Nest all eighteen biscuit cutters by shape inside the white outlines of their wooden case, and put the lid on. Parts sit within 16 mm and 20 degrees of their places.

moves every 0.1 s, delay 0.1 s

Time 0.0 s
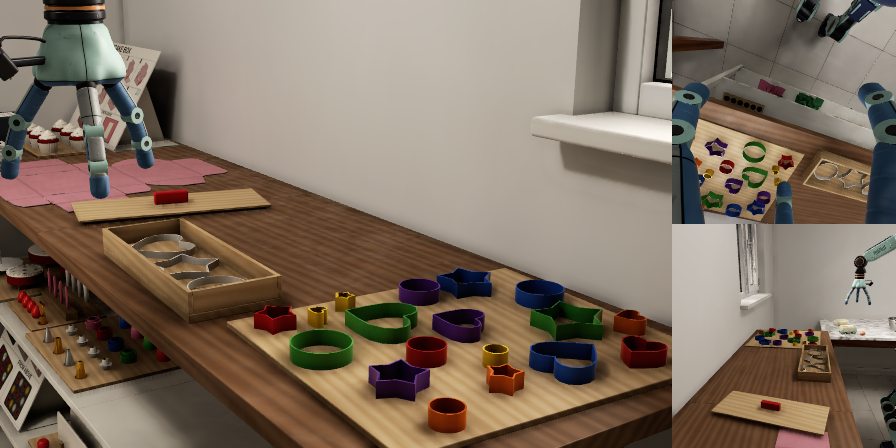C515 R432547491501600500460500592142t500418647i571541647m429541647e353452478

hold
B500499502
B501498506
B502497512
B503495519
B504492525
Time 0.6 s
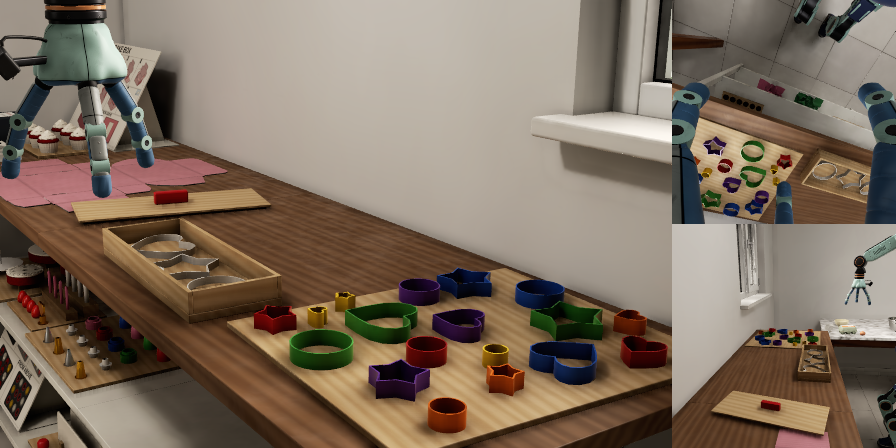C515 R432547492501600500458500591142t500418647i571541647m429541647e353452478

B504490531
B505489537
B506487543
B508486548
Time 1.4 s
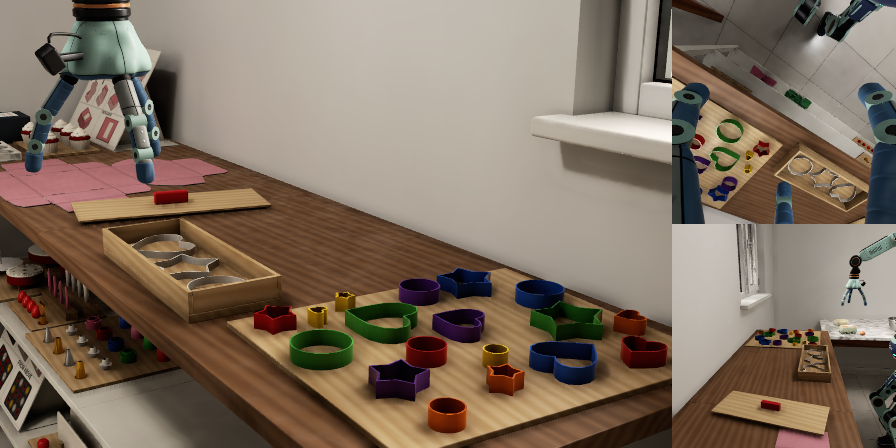C515 R435547506501600500437500577142t500418647i571541647m429541647e363452472

B511480570
B512479572
B512477577
B512477579
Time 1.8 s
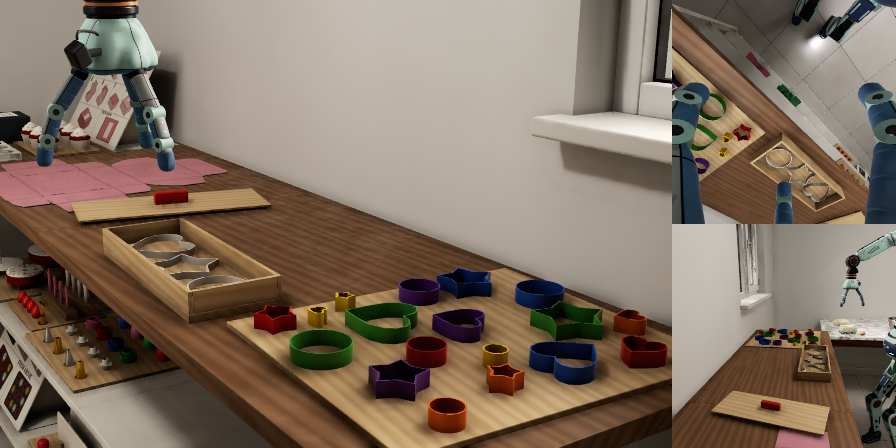C515 R435547518501600500422500562142t500418647i571541647m429541647e371452470

B513476582
B514475583
B514475584
B514476584
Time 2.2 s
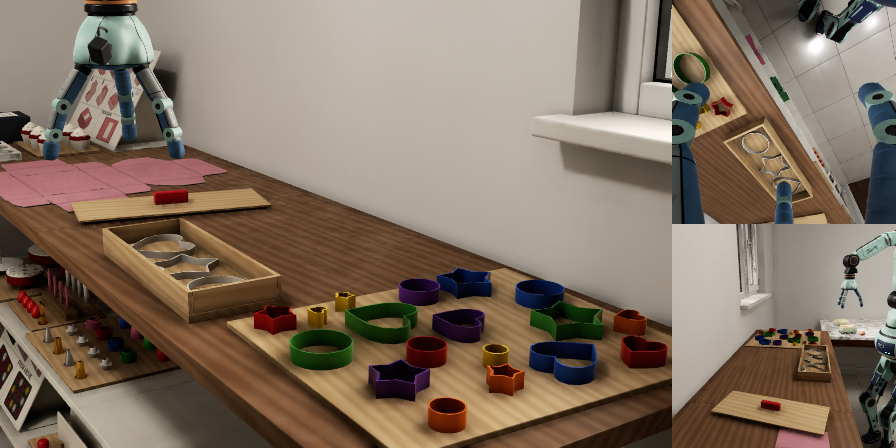C515 R432547530501600501410500544142t500418647i571541647m429541647e381452469

B514476584
B513476585
B513476584
B513476582
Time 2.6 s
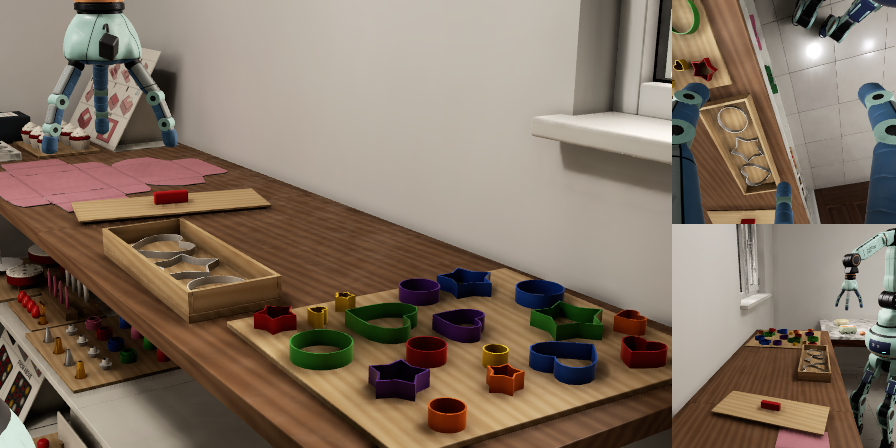C515 R424547545501600501401500516142t500418647i571541647m429541647e392452471

B513476581
B513477578
B512478576
B511479572
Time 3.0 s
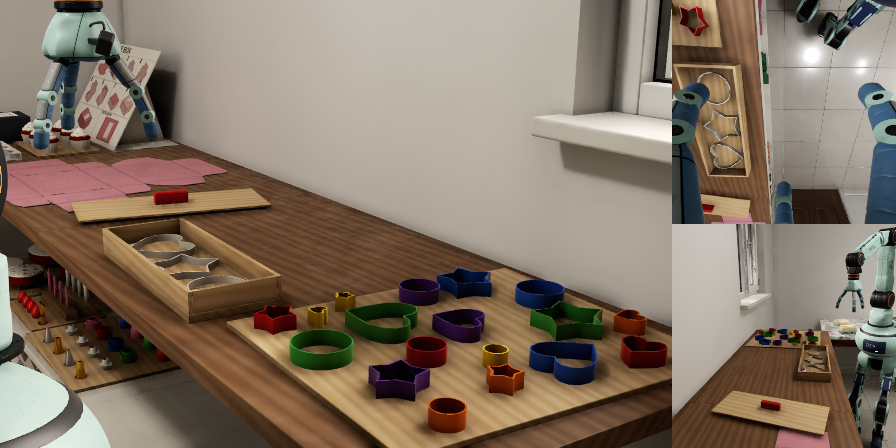C515 R415547555500600501400500492142t500418647i571541647m429541647e401452476

B511480568
B511480567
B510481563
B508483556
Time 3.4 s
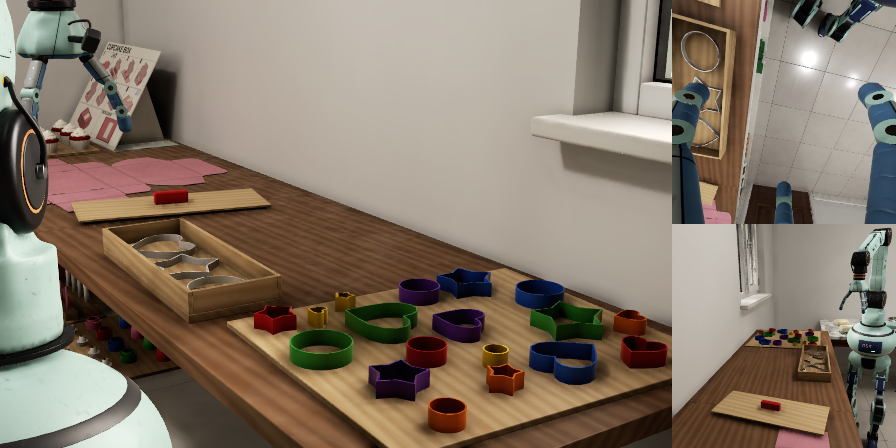C515 R405547562500600501404500471142t500418647i571541647m429541647e408452482

B508485552
B507486548
B506488543
B505489536
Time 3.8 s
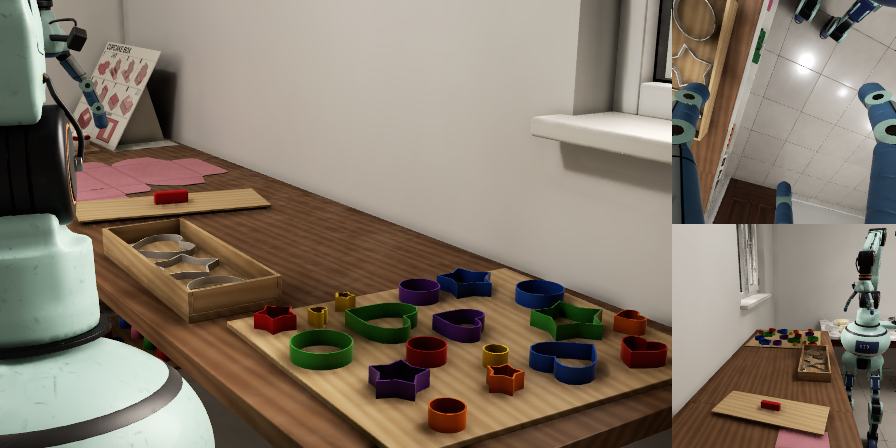C515 R396547565500600501410500455142t500418647i571541647m429541647e413452487

B505491530
B504493524
B503495518
B501496512
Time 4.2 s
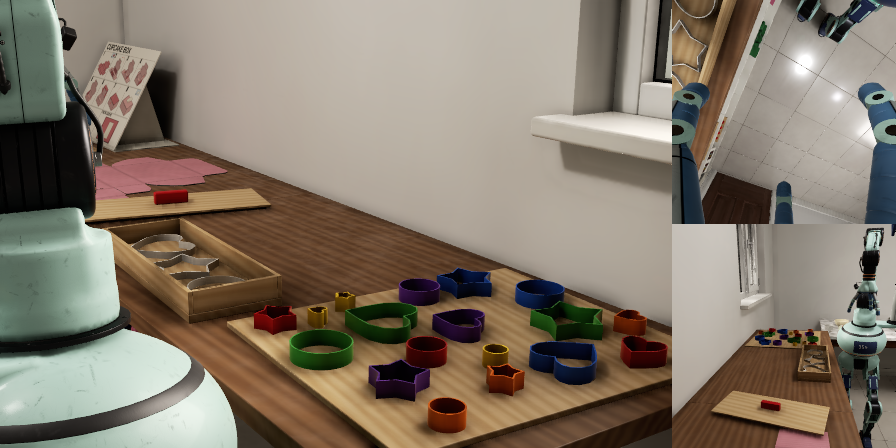C515 R391547567500600501415500447142t500418647i571541647m429541647e415452490

hold
hold
hold
hold
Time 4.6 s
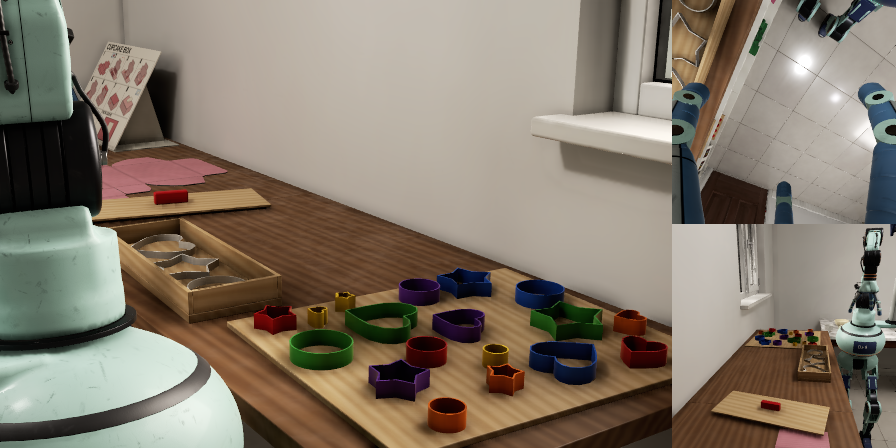C515 R390547567500600501416500445142t500418647i571541647m429541647e416452491

hold
hold
hold
R507502498500502500500t500502500i498499500m502499500
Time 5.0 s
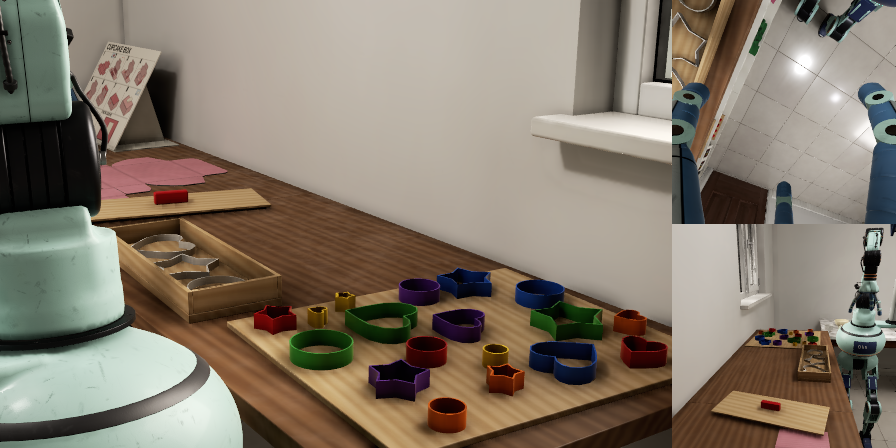C515 R390547567500600501416500445142t500418647i571541647m429541647e416452491

R515504496500504500500t500512500i490494500m510494500
R524506493500507500500i490494500m510494500
R532509490500509500500t500510499i491495499m509495499
R538511488500510500500t500507499i491495499m509495499
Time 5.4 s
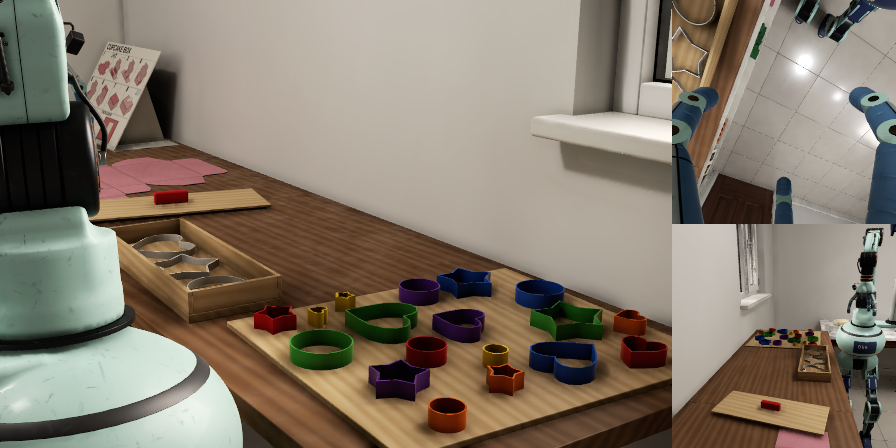C515 R396549565499600501413500451127t500428647i562536647m438536647e416451488

R541511488500511499500t500505500i490495500m510495500
R542511488500512499500t500505500i489494500m511494500
R543512487500512499500t500506500i489494500m511494500
R543512487499512499500t500508500i490494500m510494500
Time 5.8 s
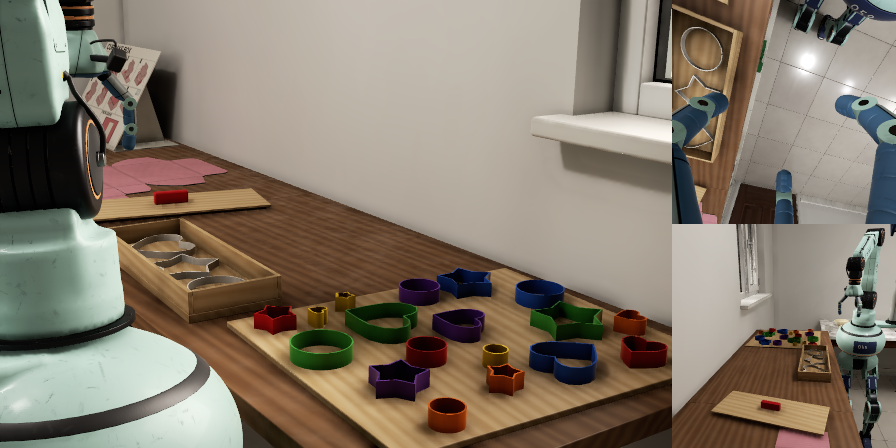C515 R411553561499600501407499463108t500435646i552530647m448530647e416451483

R543512487499512499500t500509500i490494500m510494500
R543512487500513499500t500509500i490494500m510494500
R543512487500513499500t500509500i490494500m510494500
R542512487500512499500t500508500i490494500m510494500
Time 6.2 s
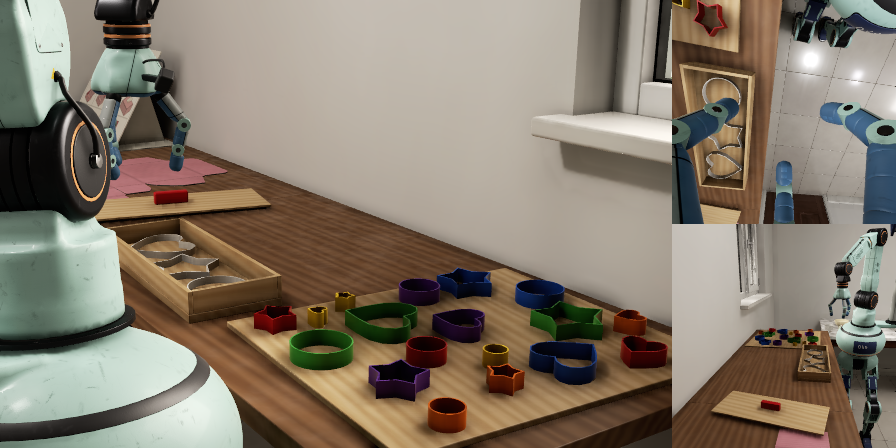C515 R432559555499600501401499484079t500446646i538522647m462522647e414451483

R543512488500511499500t500512500i491495500m509495500
R544512488499512499500t500512500i496497500m504497500
R543512488499512499500t500512500i497498500m503498500
R543513487499512498500t500501500i497498499m503498499
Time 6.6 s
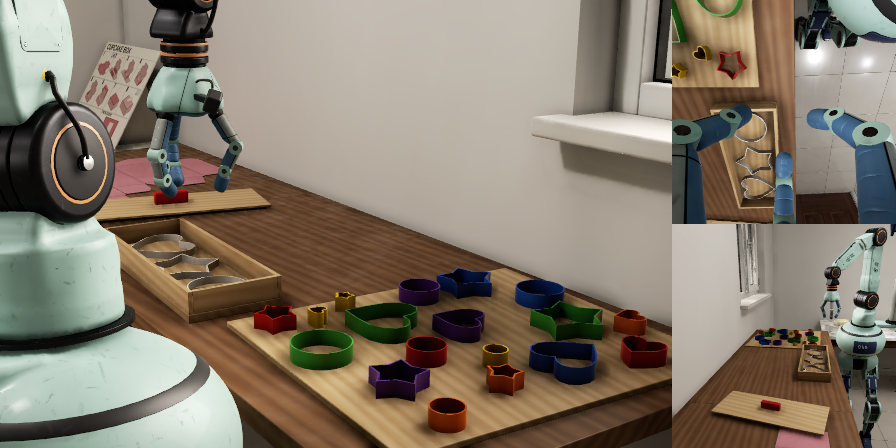C515 R451564549498600501400498502054t500460647i528516647m472516647e415452489

R543513487500512498500t500508498i486492496m514492496
R543512488500512499500t500503499i497498499m503498499
R543512488499512499500t500512497i489494496m511494496
R543512488499512499500t500501501i507504502m494504502
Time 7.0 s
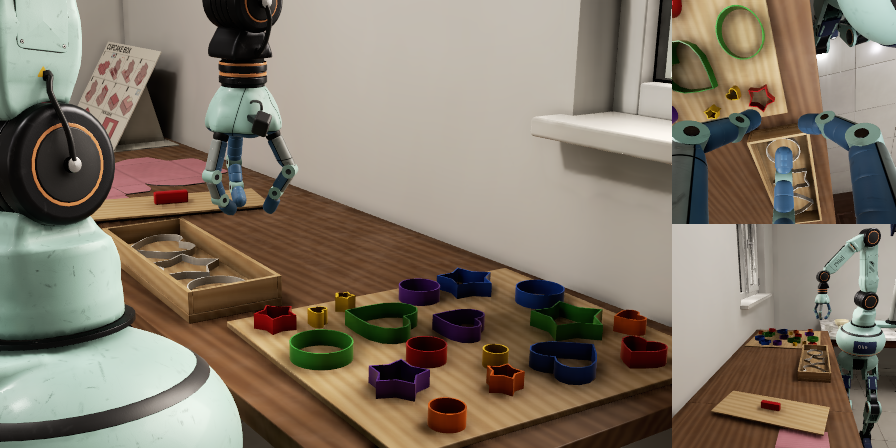C515 R470570544499600501402499520036t500468645i520511645m480511644e422452498

R543512488500512499500i507504502
R543513488500512499500
R543513487499512499500m496502501
R543513488499512499500
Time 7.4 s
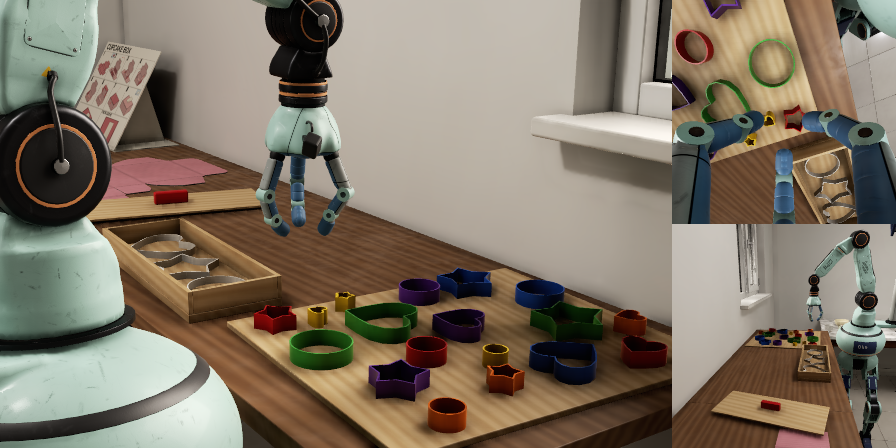C515 R489575538499600501407498538043t500470646i525514646m475514646e435455504

R543512489499512499500
R544513488500512499500
R543513488500512499500
R543512488499512499500
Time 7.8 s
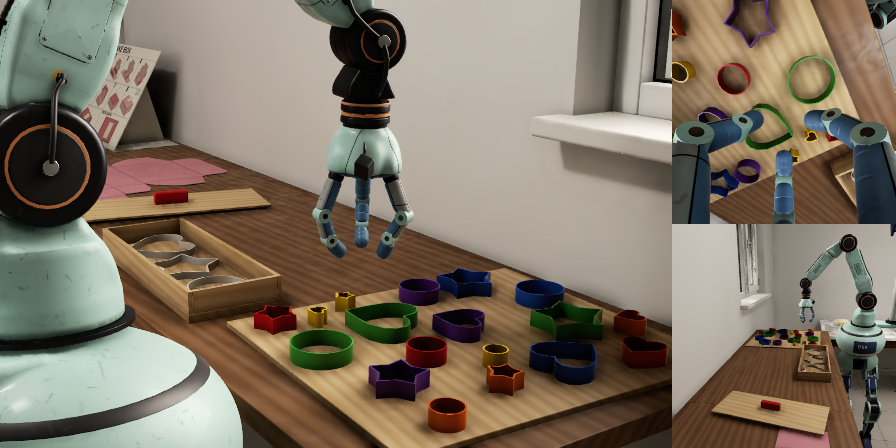C515 R508580533499600501416499554045t500469646i526515646m474515646e450459508

R543512488499512499500
R543513488500512499500
R542514488500512499500
R541516488500512499500
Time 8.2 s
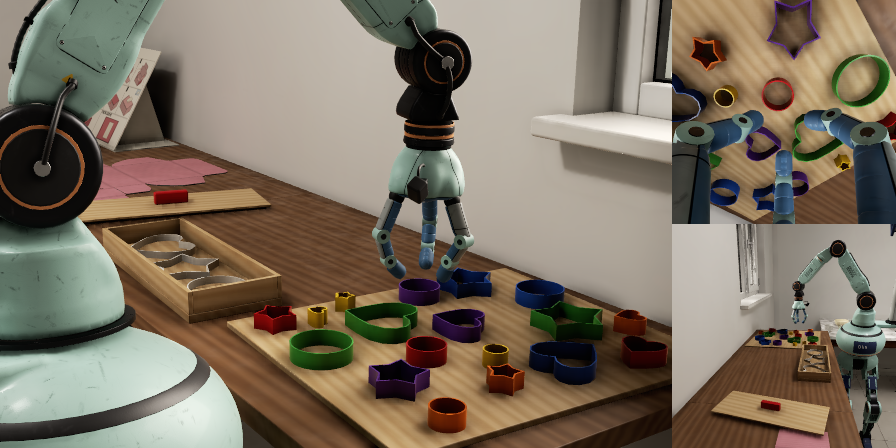C515 R526586528499600500427499568045t500469646i526515646m474515646e465466509

R537518489500511499500
R529520491500510499500
R520521494499508499500
R511518497499505499500
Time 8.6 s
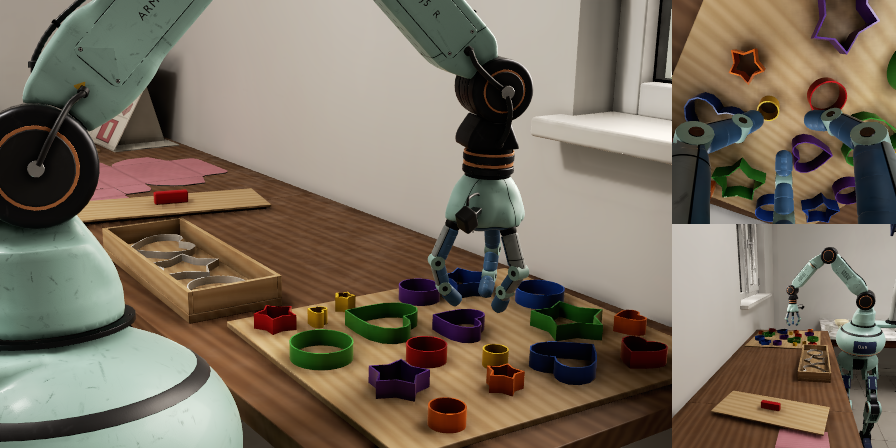C515 R543593523499600501440499580045t500469646i526515646m474515646e479475508

R505514499500503499500
R501508500
hold
hold
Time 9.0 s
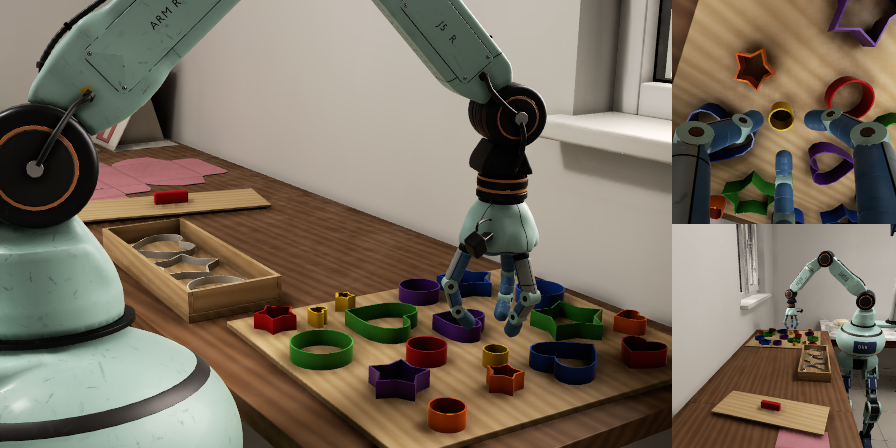C515 R546600522500600500445500583045t500469646i526515646m474515646e483480509

hold
R501506501
R503512502
R503515502
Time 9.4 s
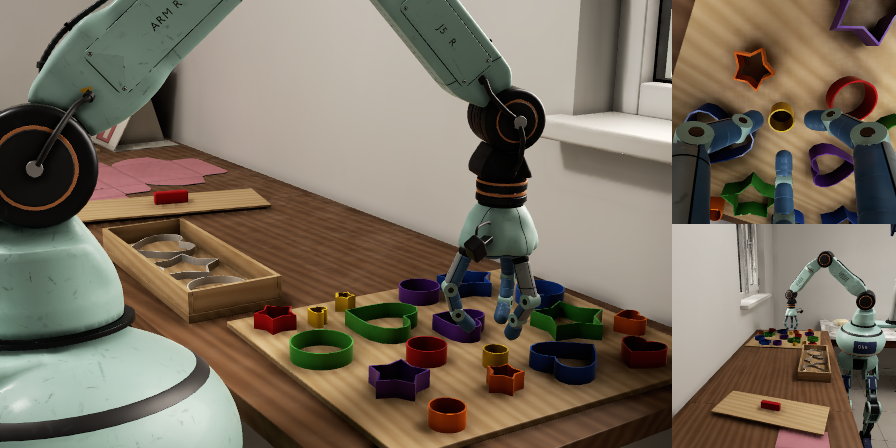C515 R546600522500600500444500583045t500469646i526515646m474515646e484480509

R502515502
R501515501
R500514500
R500511500
